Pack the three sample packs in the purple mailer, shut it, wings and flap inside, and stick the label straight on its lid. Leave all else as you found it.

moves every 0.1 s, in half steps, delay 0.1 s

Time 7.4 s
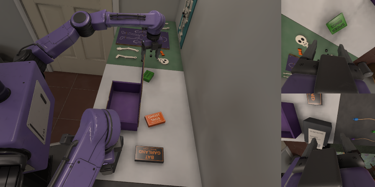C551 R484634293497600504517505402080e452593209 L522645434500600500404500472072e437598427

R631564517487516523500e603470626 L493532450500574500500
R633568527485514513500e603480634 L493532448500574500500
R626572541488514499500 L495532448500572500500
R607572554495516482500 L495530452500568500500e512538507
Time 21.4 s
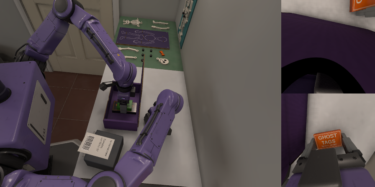C551 R528665348491597524594500534084e487611259 L491660362500600500494500400068e431574410

R497470490500502500500 L487396509494494504500e458484538
R497442480500508500500e497478526 L473382525487486509500e445488555
R497428446498520500500e492468492 L449396553477474519500e431502584
R495434412496534502500 L428418576468462528500e418516606
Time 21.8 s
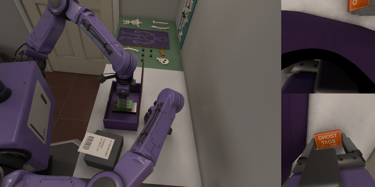C551 R528662348491597524595500533084e487609258 L490647363499600498497498400068e426571411

R495448378496546502500 L413436593460454536500e407532621
R494462359494554502500 L406444599456450538500e399544623
R492470349494558504500 L406446603456448540500e395554616
R488474349494562504500 L408446601456448540500
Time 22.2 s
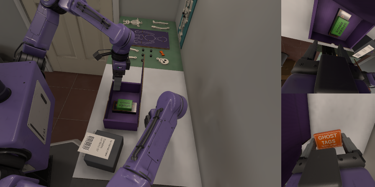C551 R527652333496597524599501513084e483604244 L479635376486597479520482404068e413572425

R476472354492564504500 L423448592456450542500
R457468365490568505500 L441448581454450544500
R428462394488568505500e451462447 L470450564453452546500
R400458426488568507500e456456468 L499450548453454546500
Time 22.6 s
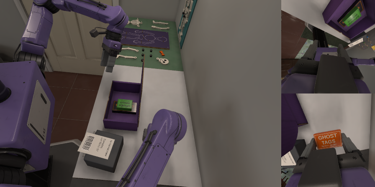C551 R525648314502598522599502485084e474601226 L468628390478587455546469417068e398579438

R378458467487562509500e466446492 L530450530451458547500
R368458501487556509500e477434519 L557452513451458547500
R370464533488554507500e489420547 L582452498451460547500
R379470557490558505500e500408576 L601454486451462549500
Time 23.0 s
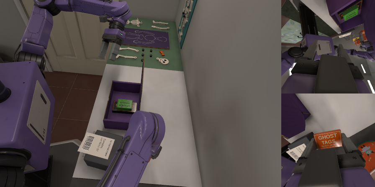C551 R511642304505599515588503452084e465596218 L468620397473566430572465440068e398582441

R399480585492562502500e508400607 L615454478449464549500
R422490606496568498500e513398635 L622454473449464549500
R451504626500570492500e517404659 L626454471449462547500
R474512637503572488500e516414679 L626454473449462547500
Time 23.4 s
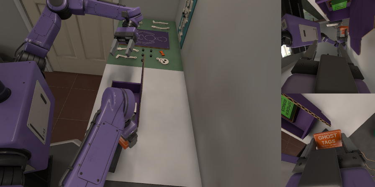C551 R493637316507599507566501425084e463584226 L486611396477535409591475467068e413585437

R492518644505570484500e511428693 L616458474454466544500
R502520644507570484500e503442702 L601464478458470538500
R508522645507568482500e492458710 L569476482471478526500
R508522641507568484500e483474709
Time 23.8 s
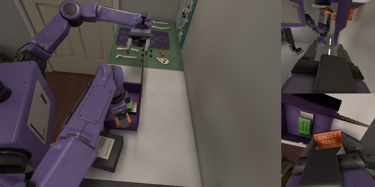C551 R490638337516599504534498406084e464572248 L504605393489508401599492488068e425591434

R507520627507560484500e477490693
R504516604505548486500e477504667
R502512568505532490500
L496500492
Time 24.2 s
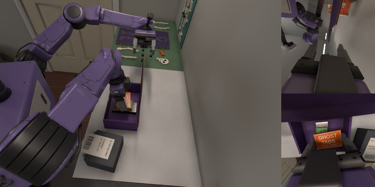C551 R492641357524597499502499400084e461568272 L509603392494500400600498494068e428592433

hold
hold
hold
hold
